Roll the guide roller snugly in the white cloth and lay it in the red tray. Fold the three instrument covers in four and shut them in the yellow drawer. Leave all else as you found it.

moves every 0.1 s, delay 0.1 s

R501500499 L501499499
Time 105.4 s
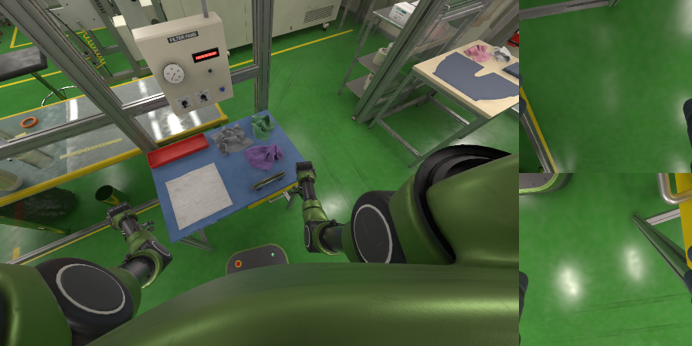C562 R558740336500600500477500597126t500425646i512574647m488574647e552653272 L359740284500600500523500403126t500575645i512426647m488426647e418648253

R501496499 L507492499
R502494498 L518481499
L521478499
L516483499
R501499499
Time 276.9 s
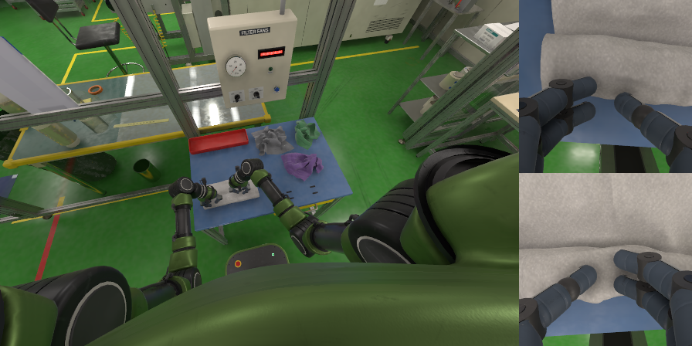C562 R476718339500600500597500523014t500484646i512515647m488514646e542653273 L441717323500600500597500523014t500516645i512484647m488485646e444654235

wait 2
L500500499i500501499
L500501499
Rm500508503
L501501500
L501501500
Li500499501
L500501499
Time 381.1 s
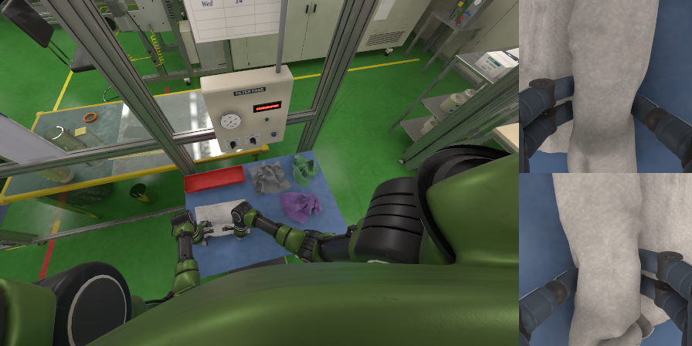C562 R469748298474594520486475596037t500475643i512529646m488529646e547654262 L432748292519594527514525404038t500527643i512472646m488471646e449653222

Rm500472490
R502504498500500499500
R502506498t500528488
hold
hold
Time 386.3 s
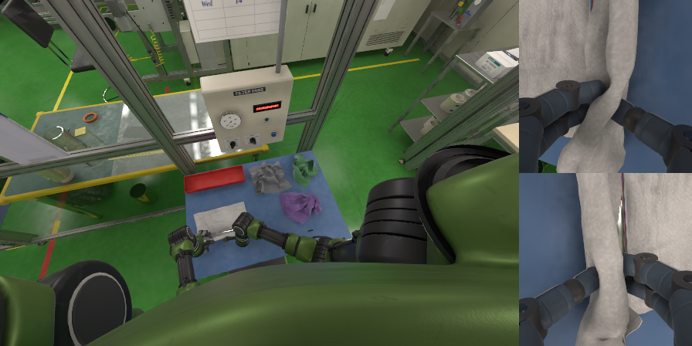C562 R471743289470590531479462590012t500488643i512512645m488522647e558654257 L434742282513590541521538410006t500509641i512490644m488481645e458649205

R502510496490499497500 L502511493490499497500
R501511499488500497500 L501512497488500496500
R501512501486500497500 L501513498486500496500
R501513501485500496500 L501514499484500496500
R501513502484500495500 L500515500483500496500
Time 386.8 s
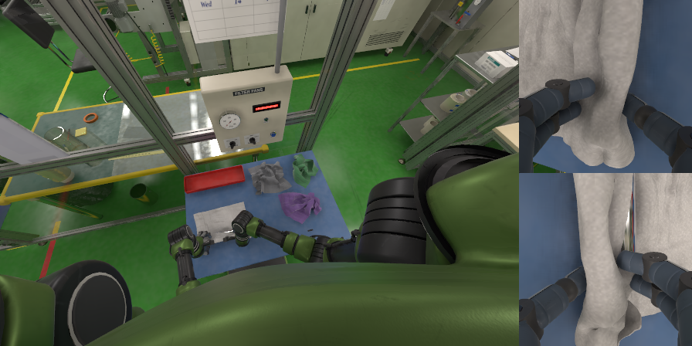C562 R471743289471594520478473594023t500482645i512517644m488528648e553654259 L434743281516594532522528407023t500518645i512484644m488472648e454651210

R501514502484500495500 L500515500483500496500
R501515502484500495500 L500516499482500496500
R501516502484500495500 L500517499482500496500
R502517501484499494500 L500518498482500495500
R502517500484499494500 L500519497482499495500
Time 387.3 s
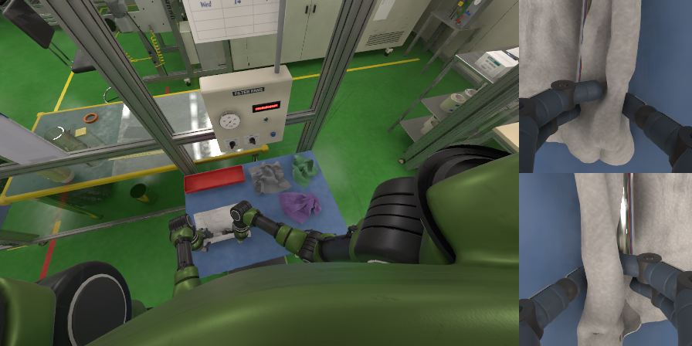C562 R469744291475597501477493597019t500482645i512510640m488526647e544654264 L433743283520597513522508403019t500518645i512491640m488474646e448653221

L501518496
R504517496492500496500
L502516493
L502516492496500500500
R505516493497500497500
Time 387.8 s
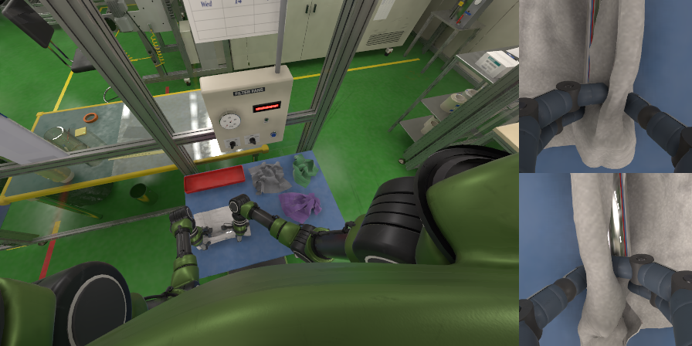C562 R469744292477597493476502597017t500481646i512505639m488525646e541653267 L433744283523597504523498403019t500522646i512494638m488477646e446654227

hold
hold
hold
hold
R505512494 L502511493
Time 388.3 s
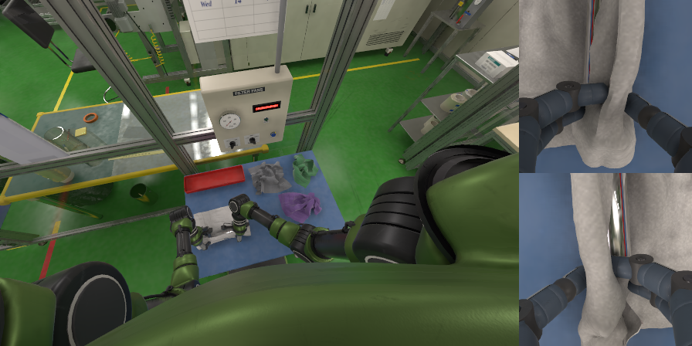C562 R469744291477597492476502597017t500481646i512505639m488525646e540653267 L433744283523597503523498403019t500522646i512494638m488477646e446654227

R505508494 L502507492
R505503495 L502505493
R505500495 L502504494
R504500496 L502504495
hold
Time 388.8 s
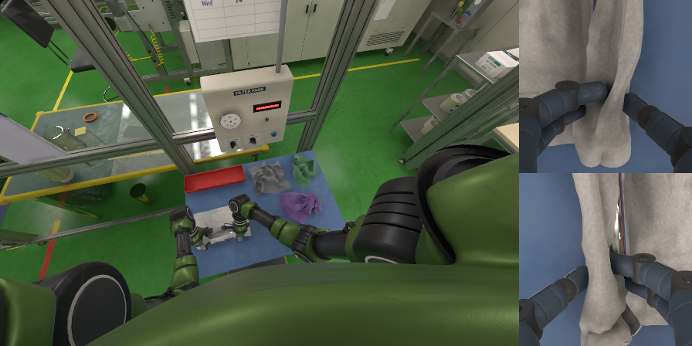C562 R471742290479597491476504597018t500482645i512512644m488521647e543654265 L434742282523597502523496403019t500521646i512491641m488478648e447654225

hold
hold
hold
hold
R501502499502500500500m500497500 L501503497501500501500m500506499
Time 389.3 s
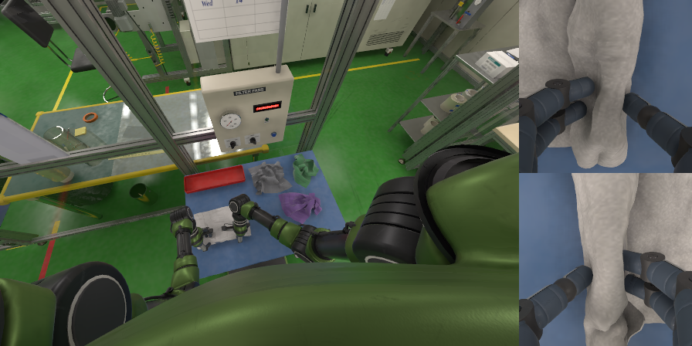C562 R471742290479597490476504597021t500481646i512517646m488521647e542654266 L434743282523597501523496403024t500521646i512483646m488477648e447654225

R501501499504501501500t500495500i500506501m500503500 L502502497504500501500t500503500i500495501m500500499
R501501499506501501500t500485500i500516501m500513500 L502501497505500502500t500513500i500484501m500490499
R501500498506501501500t500479500i500522501m500520500 L502501497506500502500t500519500i500478500m500483499
R501499498505500501500t500482500i500519500m500518500 L501499497505500501500t500517500i500481500m500483500
R501499499504500501500 L501499499504500501500
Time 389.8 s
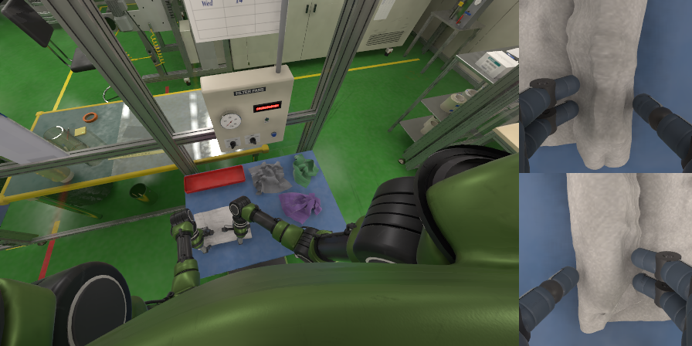C562 R472742290478598497477498597056t500463646i512536647m488536647e545654263 L435743281521598507523502403056t500537646i512464647m488464647e449653221

R500499500504500501500 L500499499503500500500
R500500500503500501500 L501499499503500501500
R500499499503500501500 L500499499503500501500
R501499499503500501500 L501499499503500501500
R501498499503500501500 L501498500503500501500
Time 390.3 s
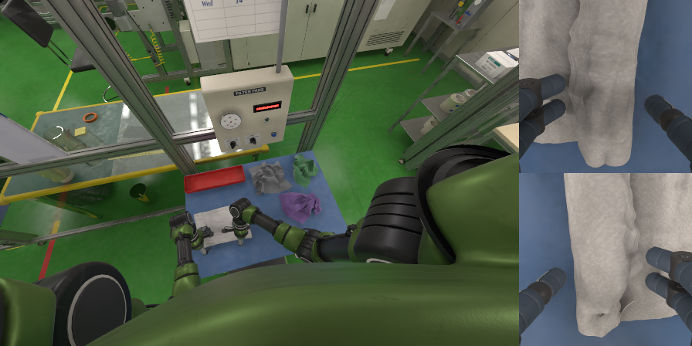C562 R472742290477597502477492597065t500459646i512541647m488541647e547654262 L435742281520597512523507403065t500542646i512460647m488459647e450653218

R501497499503500501500 L501496499503500501500
R500494499504500501500 L501494499504500501500
R501491499504500501500 L500491498505500501500
R501488499505500501500 L500488499506500501500
R501485499506500502500 L501485499506500501500
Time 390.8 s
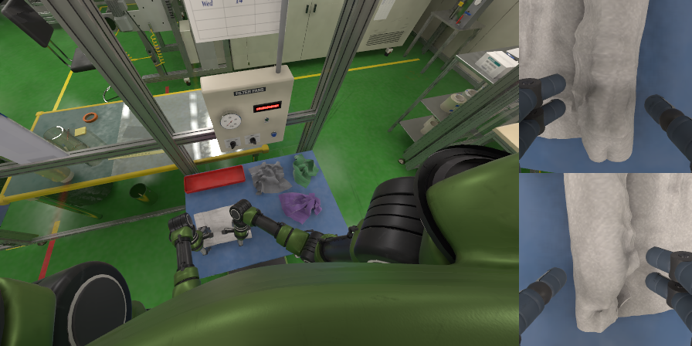C562 R472739290476597507477488597066t500459646i512541647m488541647e550654260 L435739281519597517523513404065t500542646i512460647m488459647e452652215

R500484499507500502500 L501484498506500501500
R501484498506500501500 L501484499506500502500
R500488499504500501500 L501489498
R501494499
hold
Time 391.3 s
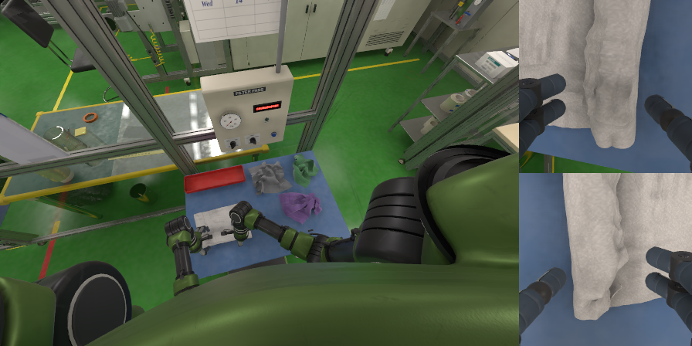C562 R471734290474596514478480595066t500459646i512541647m488541647e554654258 L435734281517596524522520405065t500542646i512460647m488459647e455651210

L500500500
hold
hold
hold
hold
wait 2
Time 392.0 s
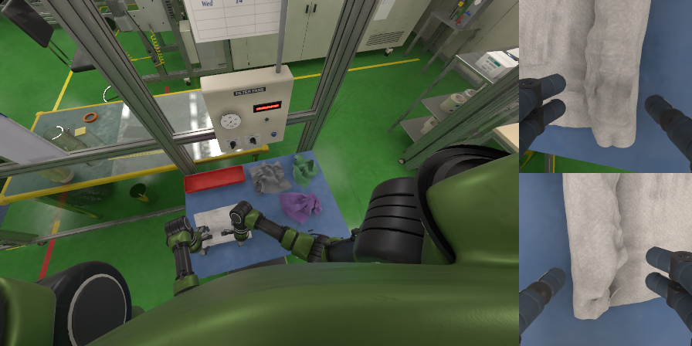C562 R472734290474596514478480595066t500459646i512541647m488541647e554654257 L435734281517596524522520405065t500542646i512460647m488459647e455651210

R500501500 L501501500
hold
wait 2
R499506499503500501500 L501506499503500500500
R497512498505500501500 L501511499505500501500
R497517497506500501500 L502516498506499501500
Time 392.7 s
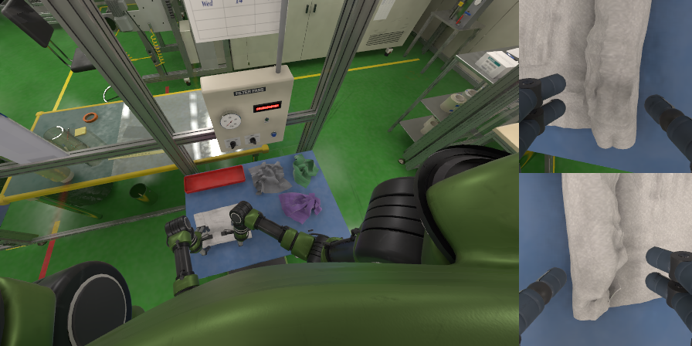C562 R471735290473595515478479595066t500459646i512541647m488541647e554654257 L435735281517595525522521405065t500542646i512460647m488459647e455650209

R496518497506500502500 L502517499507499501500
R496518497506500502500 L502518499507500501500
R497517498506499502500 L502517499506500501500
R498515498 L502515499504500501500
R499514499 L501513499
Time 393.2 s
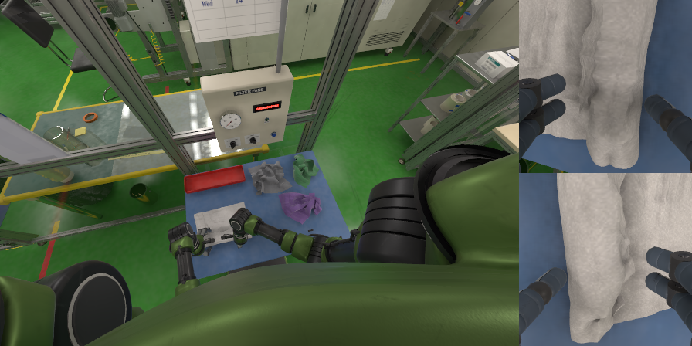C562 R469742289471593523478470593066t500459646i512541647m488541647e554654258 L435742281515593534523530407065t500542646i512460647m488459647e456650208

R500513499501500500500 L501512499
R500511500 L500511500
R501507499
R500503500
hold
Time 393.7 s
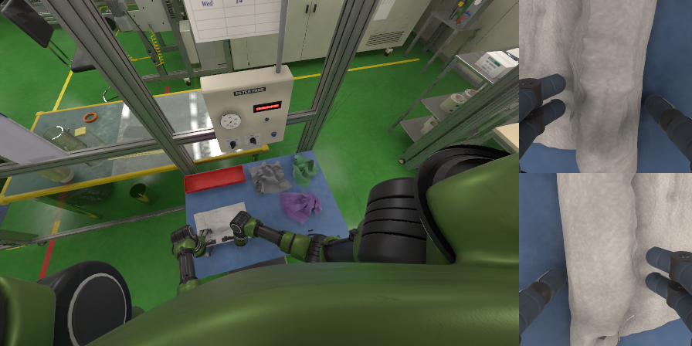C562 R469747289471593524478469592066t500459646i512541647m488541647e553654259 L436747281515592535523531408065t500542646i512460647m488459647e456650209

L501500499
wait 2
R501501499t500508500i500492500m500492500 Lt500492500i500508500m500508500
Rt500512500i500488500m500488500 L501501500t500488500i500512500m500512500
R501502499t500512500i500488500m500488500 L501502500t500488500i500512500
Rt500512500i500488500m500488500 L501502500t500488500i500512500m500513500
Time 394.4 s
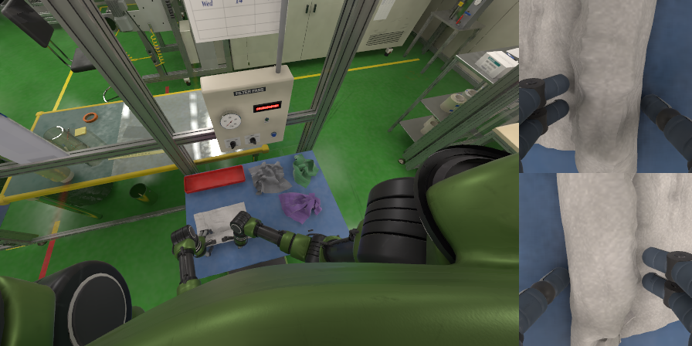C562 R469747289471593524478469592050t500466646i512533647m488533647e552654259 L436747281515592535523531408050t500534646i512467647m488467647e455650209

R500502500t500504499i500497499m500497499 L501502499t500496499i500503499m500503499
R500502500500501500500t500508498i500494499m500494499 Lt500492498i500506498m500507498
Rt500512497i500491498m500491498 Lt500488496i500510497m500510497
Rt500512497i500490498 L500501500i500510498
hold
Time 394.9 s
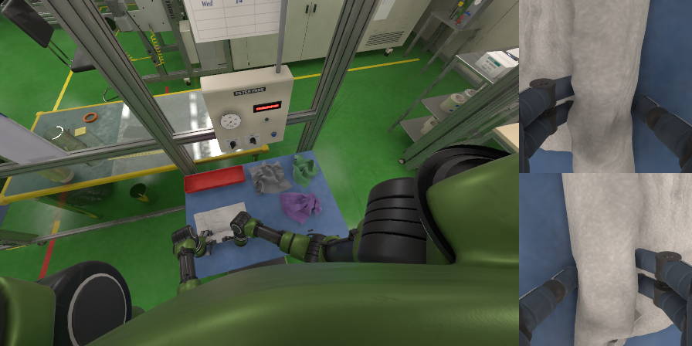C562 R469748289471593524478469593040t500472645i512529647m488528647e552654259 L436748281515592535523531408040t500528645i512471646m488471647e455650209

hold
hold
hold
hold
hold
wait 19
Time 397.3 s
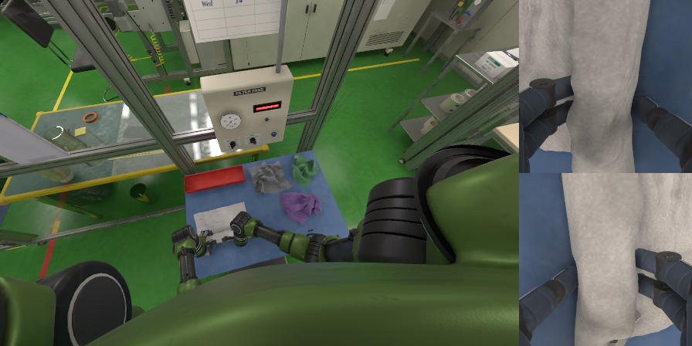C562 R469748289471593524478469593040t500472645i512529647m488528647e552654259 L436748281515592535523531408040t500528645i512471646m488471647e455650209

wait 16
R500499501495500499500 L500500501494501499500
R499499503489500498500 L500499503489501498500
R499499505485500497500 L499499505485501497500
R499500506484499496500 L499500505484500496500
R498500506484499496500 L499500505483500496500
R499500505484499496500 L499500505483500496500
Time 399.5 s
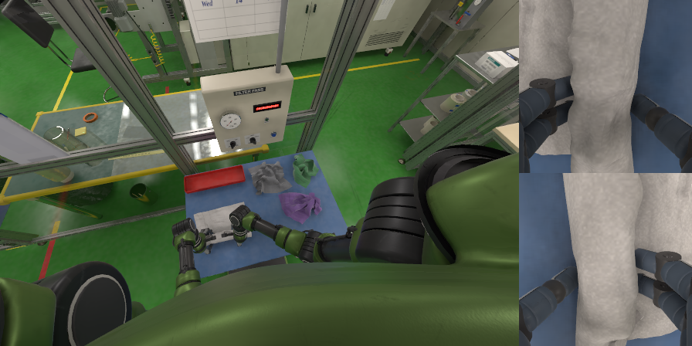C562 R469748290475596509477485596040t500472645i512529647m488528647e545654263 L436748282519596520523515404040t500528645i512471646m488471647e450653219

R499499504484500496500 L499500505483501497500
R499499504485500497500 L499500504485501497500
R499499503489500498500 L499500503489501498500
hold
L501499500498500499500
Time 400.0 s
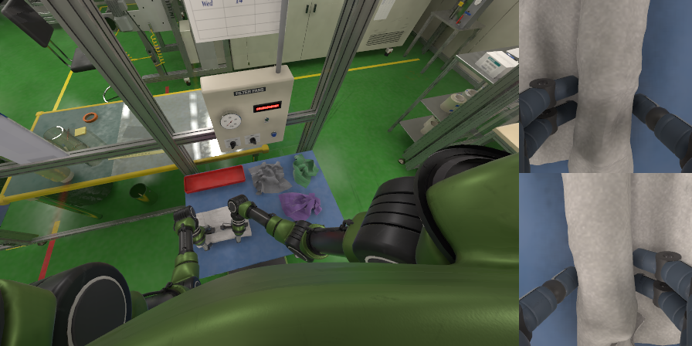C562 R469748292479597488477506597040t500472645i512529647m488528647e536652270 L435748284523597499522494403039t500528645i512471646m488471647e445654230

L501499499
hold
hold
hold
hold
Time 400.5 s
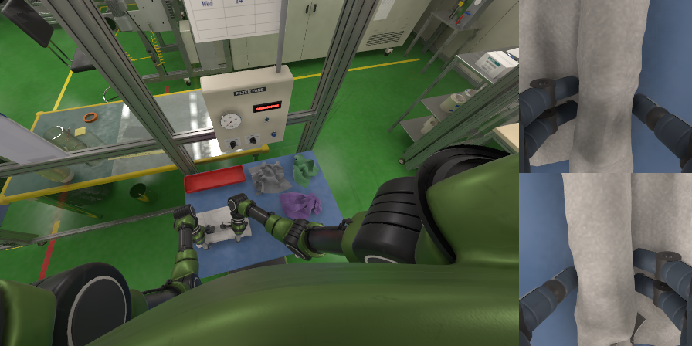C562 R469748292479597488477507597040t500472645i512529647m488528647e536652271 L435748284524597498523493403039t500528645i512472646m488471647e445654231

hold
L501500499
hold
hold
R501500499504500500500t500510497i500492498m500492498 L501500498503500501500t500491498i500508498m500508498
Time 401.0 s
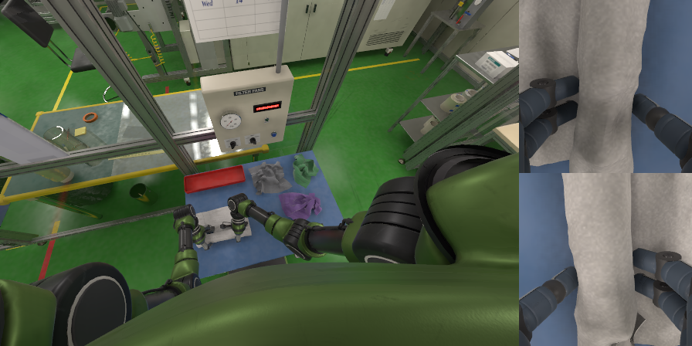C562 R469748292479597488477507597040t500472645i512529647m488528647e536652270 L435748284524597498523493403039t500528645i512472646m488471647e445654231

R501501498509500501500t500503499i500497499m500497499 L501501497509499502500t500497499i500503499m500503499
R501501497514500502500t500497500i500502500m500502500 L502501497514499504500t500503500i500498500m500498500
R502500496517500504500t500495500i500503500m500504500 L502500496517499504500t500505500i500496500m500497500
R502500496518500504500t500495500i500504500m500504500 L502499496518500505500t500505501m500496500
R502499497518500505500i500502500 L501499497518500504500m500497500
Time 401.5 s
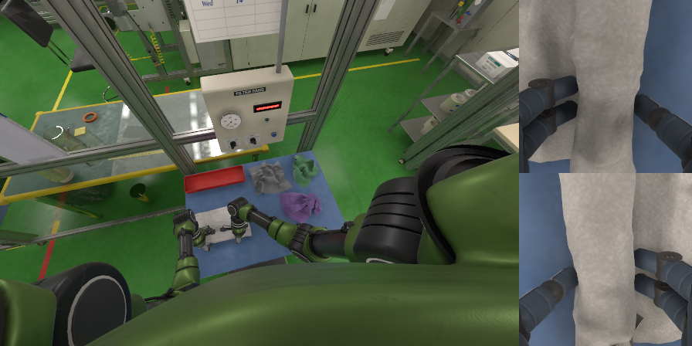C562 R469748291477597503477492597045t500469645i512530647m488530647e544654264 L435748283520597513523508403045t500531645i512469646m488470647e450653220

R501500498518500505500t500499500m500501500 L501499497518500504500t500501500m500499500
R501500498518500505500 L501500498518500504500
R501500498514500503500 L501499498514500504500
R501499498508500502500 L501499499509500503500
hold
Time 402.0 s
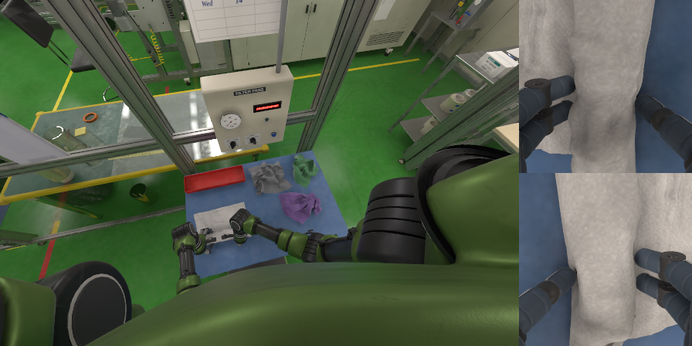C562 R469748292471592526478468592048t500467645i512532647m488532647e551654259 L435748283515592536522532408048t500533645i512468646m488468647e455651210

L500500500
hold
Rt500500501 Lt500500501
Rt500504501i500495500m500495500 Lt500496500i500505500m500505500
hold
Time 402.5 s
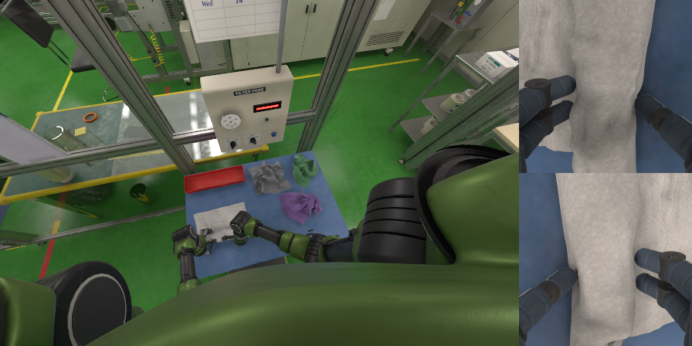C562 R469748291471592527478466592048t500467645i512532647m488532647e552654259 L435748283514592537522534409048t500533645i512468646m488468647e455650209

Rt500505500i500495500m500495500 Lt500495500m500505500
Rt500506500i500495500m500495500 Lt500495500i500504500m500505500
Ri500495500m500494500 Li500504500m500505500
Rt500505499i500497499m500496499 Lt500498500i500505500
Rt500509497i500493498m500493498 Li500501500m500502500
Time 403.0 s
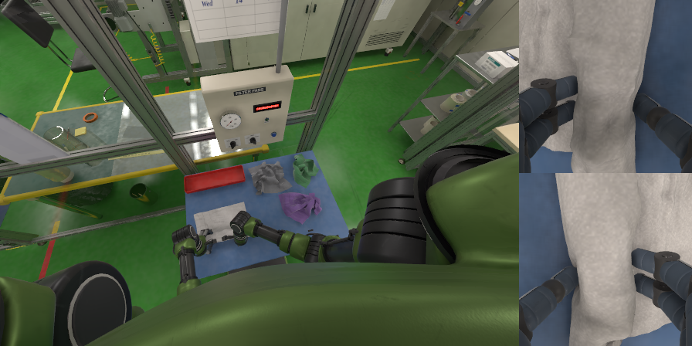C562 R469748291471592527478466592041t500471646i512528647m488528647e552654259 L435748283514592537522534409040t500530646i512472647m488472647e455650209

Rt500511497i500491498m500491498 Lt500494498i500504499m500505498
Rt500508498i500494499m500494499 Lt500491498i500506499m500507498
Lt500494499i500504499m500505499
Rm500493498 Lt500494499m500505499
hold
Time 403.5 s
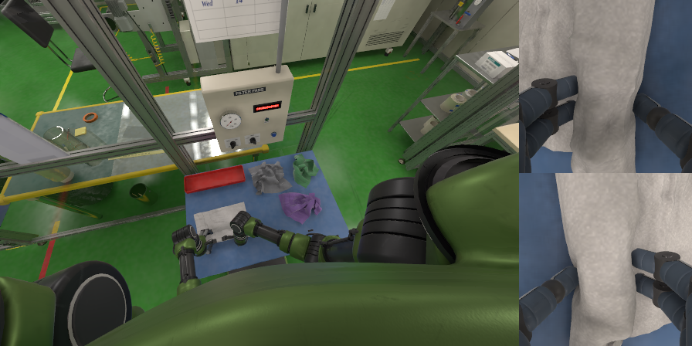C562 R469748291471592527478466592040t500471646i512528647m488528647e552654259 L435748283514592537522534409040t500530646i512472647m488472647e455650209

Rt500509498i500493499
hold
hold
Rt500507499i500495499m500494499
hold
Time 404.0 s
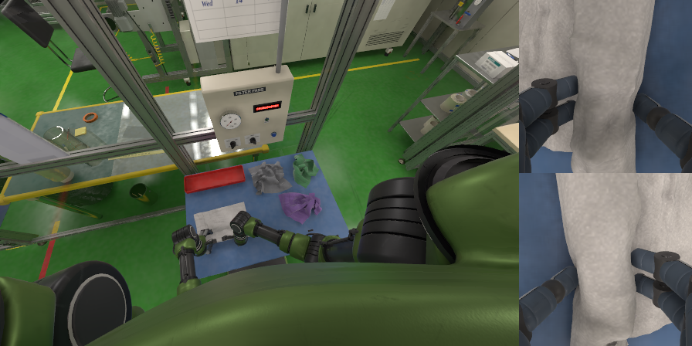C562 R469748291471592527478466592040t500471646i512528647m488528647e552654259 L435748283514592537522534409040t500530646i512472647m488472647e455650209

Lt500493499m500506499
Li500505499
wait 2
Lt500492498
Lm500507498
R500500500498500499500 L500500501497500499500
R500500502492500498500 L500500502492500498500i500506499
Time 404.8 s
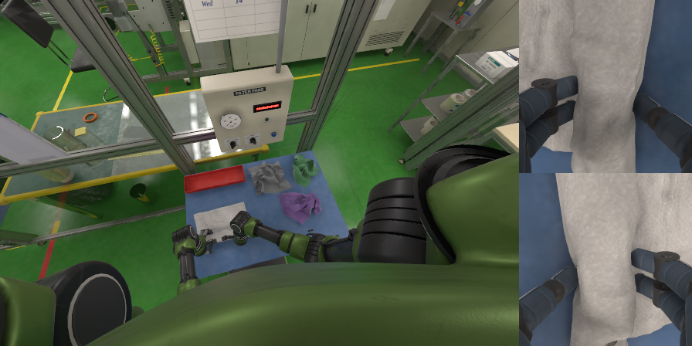C562 R469748291471592526478467592040t500471646i512528647m488528647e552654259 L435748283514592537522534408040t500529646i512472647m488472647e455650209

R499500504487500497500 L499500504486500497500
R499499505484500497500t500507498 L499500505483500496500t500491498
R498499505483500496500 L499499506482500495500
R499499505483500496500i500494499 L499499505483500495500
R499500505483500496500 L499499505483500496500
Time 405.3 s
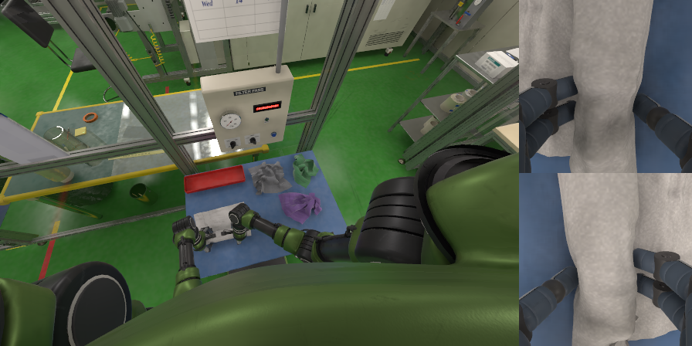C562 R469748292475596509477485596040t500471646i512528647m488528647e543654264 L435748284519596518523514404040t500529646i512472647m488472647e449653221

R499500505483500496500t500508498 L499500505483500496500m500508499
R499499504486500497500m500493498 L499499504485500497500i500507498m500508498
R500499502491500498500i500493498 Lt500490497
Rt500509498 L500499500496500499500
hold
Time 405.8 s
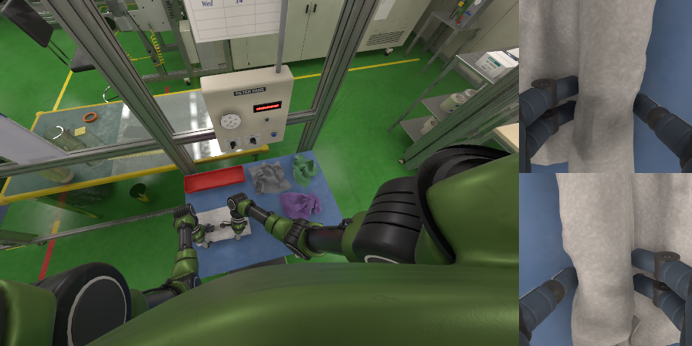C562 R468748294479597489477506597040t500471646i512528647m488528647e535652271 L435748285523597499523493403040t500529645i512472647m488472647e445654232

L501499499
Lt500489497i500508498m500510498
Rt500510498
Ri500492499m500492499
hold
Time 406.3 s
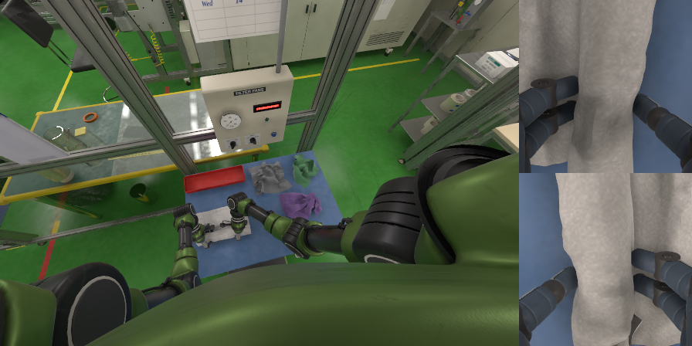C562 R468748294479597489477506597040t500471646i512528647m488528647e535652272 L435748286523597499523493403040t500529645i512472646m488472647e445654232

hold
Rm500491498
R501499499
Rt500511498i500491498
hold
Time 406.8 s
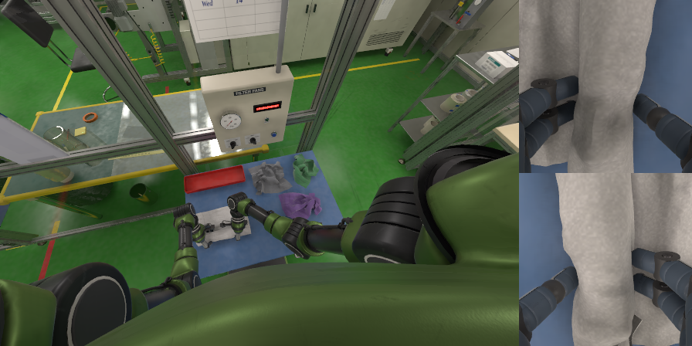C562 R468748294479597489477506597040t500471646i512528647m488528647e535652271 L435748286523597499523493403040t500529645i512472646m488472647e445654232

Rt500511497
hold
hold
R501499499t500510498i500492498m500492498 L501498499t500490498i500507499m500508498
Rt500503499i500498499m500498499 Lt500497499i500501499m500502499
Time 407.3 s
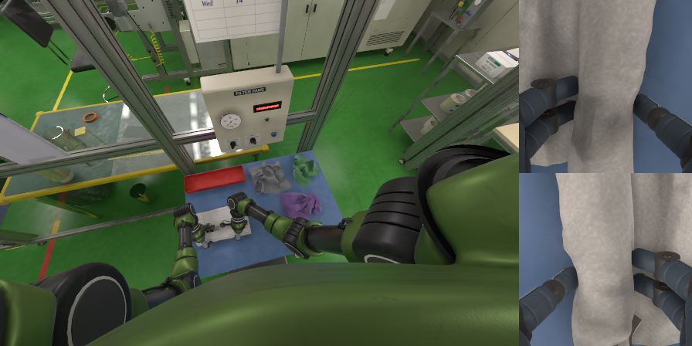C562 R468748294479597489477506597040t500471646i512528647m488528647e535652271 L435748286523597499523493403040t500529645i512472646m488472647e445654232

R501499498t500495500i500504500m500504500 L501498498502500500500t500504500i500495500m500496500
R501499498503500501500t500493500i500507500m500506500 L501498498504500501500t500507500i500493500m500494500
R501499497509500502500t500492500i500507500m500507500 L501499497509500502500t500508501i500493501m500493500
R502499496515500503500t500495500m500504500 L502499496515500504500t500505501m500495500
R502499495519500504500t500498500i500502500 L502499495519500504500t500502500i500498500m500498500
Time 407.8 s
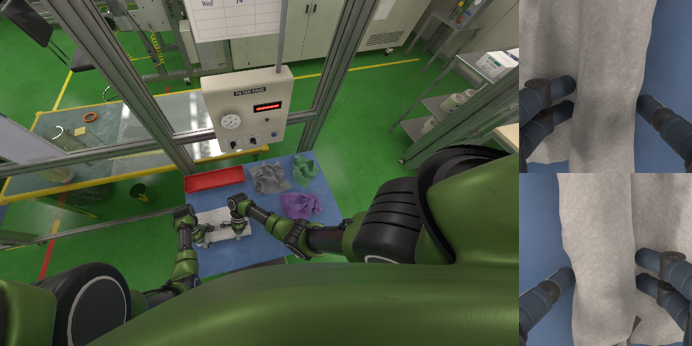C562 R469748293478598496477498597054t500464645i512535647m488535647e539653267 L435748285522597507523502403054t500536646i512465647m488465647e447654226

R502499495520500505500 L502499494521500505500
R502499496521500506500 L502499495521500505500
R501499497520500505500 L501499496520500505500
R501499498514500504500 L501499498514500504500
R500499499508500502500 L500499499508500502500
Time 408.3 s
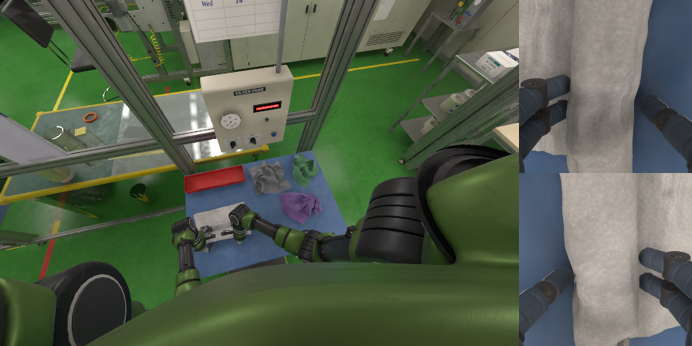C562 R468747293472594522478472593055t500464646i512535647m488535647e550654260 L435747285516593532522528407054t500536645i512465647m488465647e453651212

hold
L500500500
hold
hold
hold
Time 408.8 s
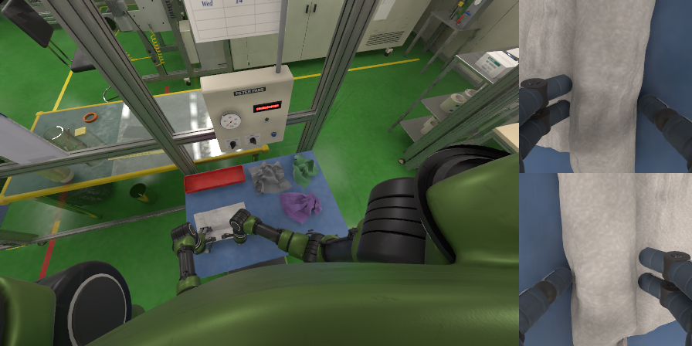C562 R469747293471592526478468592055t500464646i512535647m488535647e551654259 L435747285515592536522533408054t500536645i512465647m488465647e454651211

hold
L501500499
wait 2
R500501500t500508500i500491500m500491500 L500500500t500492500i500508500m500509500
R500501501t500512500i500488500m500488500 L500501500t500488500i500512500m500512500
R500502501t500502500i500498500m500498500 L500502501t500492500i500508500m500507500
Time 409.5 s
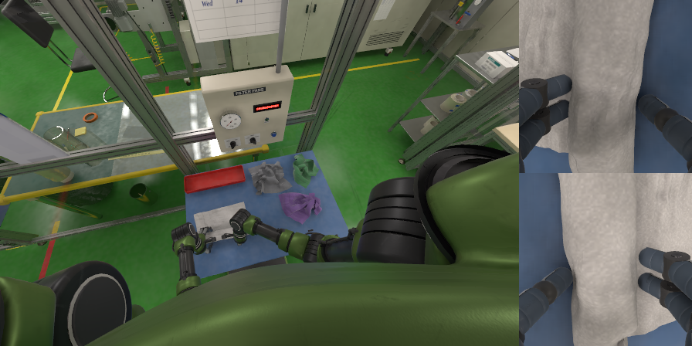C562 R468747293471592526478468592048t500467646i512532647m488531647e551654260 L435747285515592536522532408048t500533645i512468647m488468647e454651211

R500501501500500501500t500506499i500495499m500495499 L500502501t500496499i500504499m500504499
R500501501t500511497i500492498m500491497 Lt500491498i500507498m500508498
Rt500512497i500490498m500490498 Lt500489497i500509498m500510498
Rm500490498
Rt500510498i500493498m500492498 Lm500509498
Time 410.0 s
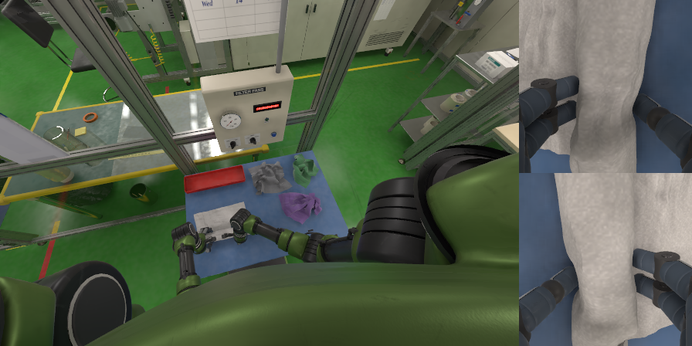C562 R468748293470592525478468592040t500471645i512528647m488528647e550654260 L435748285515592536522532408040t500529645i512472647m488472647e454651211

Rt500507499i500495499m500494499
Rt500506499i500496499m500495499
L500500500500500501500
Rt500507499i500495499m500494499
Rt500506499i500496499m500495499
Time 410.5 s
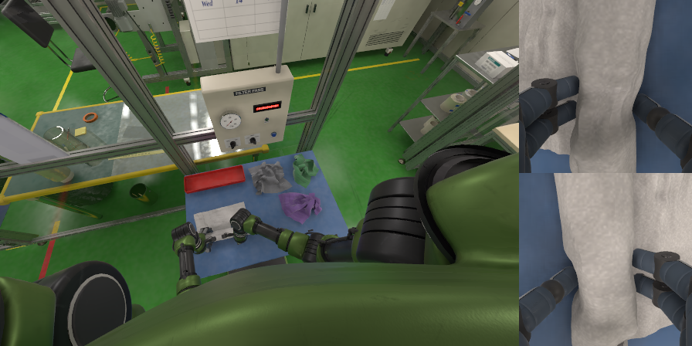C562 R468748293470592525478468592041t500470646i512528647m488528647e550654260 L435748285514592536522533408040t500529645i512473647m488472647e454651211

hold
hold
R500500502493500498500 L500499502493500498500
R499500504486500496500 L500499504486500496500
R498499507480500495500 L499499507480500495500
R498499507478500494500m500494499 L498499507477500494500
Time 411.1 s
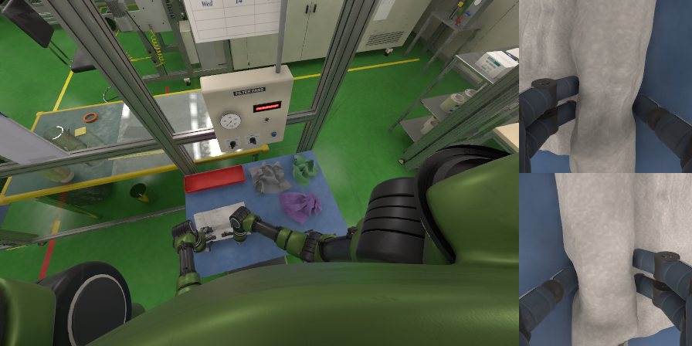C562 R468748294473595517477477595041t500470646i512528647m488528647e545654263 L434748286516595528523524406040t500529645i512473647m488472647e450653218

R498499507477500494500t500507499i500495499 L498499508477500494500
R499499506479500495500 L499499507478500495500
R500499504485500497500 L500498504485500497500
R500499502492500498500t500507498
R501499499 L501499499
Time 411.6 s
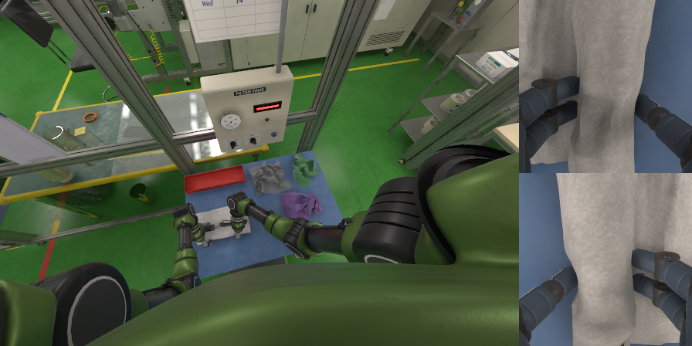C562 R468748295479597489477506597040t500470646i512528647m488528647e534651272 L434748287523597500523494403040t500529645i512473647m488472647e444654233

Rt500508498m500493498
Ri500494499
hold
Rt500510498i500493499m500492498
Ri500492498m500491498
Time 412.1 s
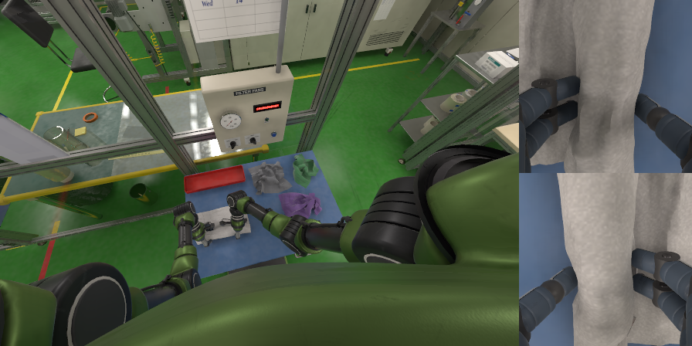C562 R468748296480597488477507597040t500471645i512528647m488528647e533651273 L434748288523597499523493403040t500529645i512473647m488472647e444654234

Rt500511497m500490498
hold
Rm500491498 Li500508498
Rt500507498i500495499m500494498 Lt500493499i500504499m500505499
R501498499t500499500i500502500m500502500 L501498498t500501500i500498500m500498500
